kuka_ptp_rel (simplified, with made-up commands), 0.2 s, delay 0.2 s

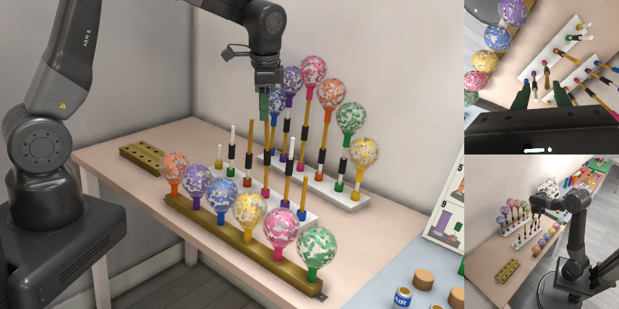R joints 35 30 80 3 63 31, 452 -341 294, 12 -2 -99, 92 39 10, 44. Torso joints 458. Base. Camera -518 -669 661, 83 35 -43, 41 -91 4

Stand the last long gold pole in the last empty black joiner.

PTP_REL {A1 0.22, A2 -0.34, A3 0.59, A4 0.59, A5 -1.37, A6 0.02}
